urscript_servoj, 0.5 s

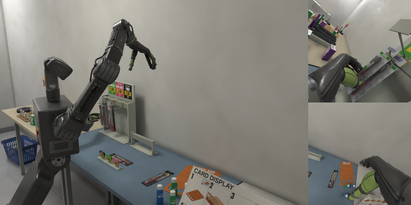R joints 150 24 -99 70 110 -98 46, 440 -117 651, 0 0 -100, 100 0 0, 96, tips 15 -12 123, 21 106 124, 4 106 125, -13 107 122, -28 104 102. L joints -3 59 -7 67 129 44 25, 456 749 156, 94 33 -6, 32 -94 -10, 17, tips 16 -31 124, 21 -64 125, 5 -63 125, -13 -58 122, -27 -60 110. Torso joints 446. Base. Camera -167 -1473 863, 43 86 -26, 89 -45 -1
servoj([2.6205, 0.4189, -1.7271, 1.2266, 1.9156, -1.7079, 0.8044]) # right
rq_move(0) # right
set_thumb([0.015, -0.012, 0.123]) # right
set_index([0.021, 0.106, 0.124]) # right
set_middle([0.004, 0.106, 0.125]) # right
set_ring([-0.013, 0.107, 0.122]) # right
set_little([-0.028, 0.104, 0.102]) # right
servoj([-0.0580, 1.0280, -0.1288, 1.1657, 2.2566, 0.7593, 0.4442]) # left
rq_move(210) # left
set_thumb([0.016, -0.031, 0.124]) # left
set_index([0.021, -0.064, 0.125]) # left
set_middle([0.005, -0.063, 0.125]) # left
set_ring([-0.013, -0.058, 0.122]) # left
set_little([-0.027, -0.060, 0.110]) # left
set_torso([0.446])
set_base([0.000, 0.000, 0.0000])

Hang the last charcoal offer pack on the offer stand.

servoj([-0.0697, 1.0095, -0.1257, 1.2371, 2.2832, 0.8129, 0.3841]) # left
rq_move(221) # left
set_thumb([0.015, -0.034, 0.124]) # left
set_index([0.021, -0.062, 0.125]) # left
set_middle([0.005, -0.062, 0.125]) # left
set_ring([-0.012, -0.058, 0.122]) # left
